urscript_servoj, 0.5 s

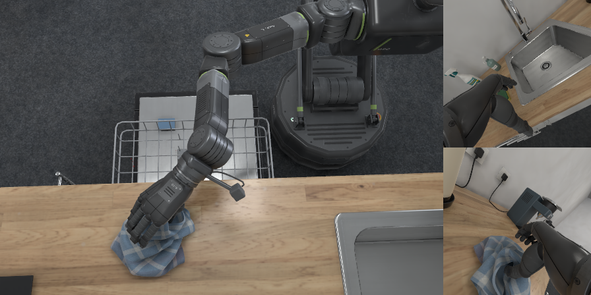R joints 121 70 -81 66 -139 60 -134, 653 -685 978, 36 -35 -87, 61 -61 50, 69, tips 15 3 124, 21 87 125, 4 87 125, -13 84 122, -28 87 110. L joints 132 26 -56 83 73 -115 50, 555 136 1106, 0 0 -100, -100 0 0, 96, tips 15 12 123, 21 -106 124, 4 -106 125, -13 -107 122, -28 -104 102. Torso joints 100. Camera 776 -564 1812, -34 3 -94, 4 100 2
servoj([2.1057, 1.2131, -1.4060, 1.1576, -2.4345, 1.0432, -2.3472]) # right
rq_move(71) # right
set_thumb([0.015, 0.003, 0.124]) # right
set_index([0.021, 0.087, 0.125]) # right
set_middle([0.004, 0.087, 0.125]) # right
set_ring([-0.013, 0.084, 0.122]) # right
set_little([-0.028, 0.087, 0.110]) # right
servoj([2.2952, 0.4529, -0.9799, 1.4509, 1.2772, -2.0134, 0.8695]) # left
rq_move(0) # left
set_thumb([0.015, 0.012, 0.123]) # left
set_index([0.021, -0.106, 0.124]) # left
set_middle([0.004, -0.106, 0.125]) # left
set_ring([-0.013, -0.107, 0.122]) # left
set_little([-0.028, -0.104, 0.102]) # left
set_torso([0.100])

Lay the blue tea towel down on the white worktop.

servoj([2.2473, 1.2157, -1.4094, 1.2288, -2.4108, 1.1914, -2.4072]) # right
set_thumb([0.015, 0.005, 0.124]) # right
set_index([0.021, 0.088, 0.125]) # right
set_middle([0.004, 0.089, 0.125]) # right
set_ring([-0.012, 0.089, 0.121]) # right
set_little([-0.028, 0.090, 0.109]) # right
servoj([2.2946, 0.4540, -0.9796, 1.4526, 1.2775, -2.0135, 0.8702]) # left
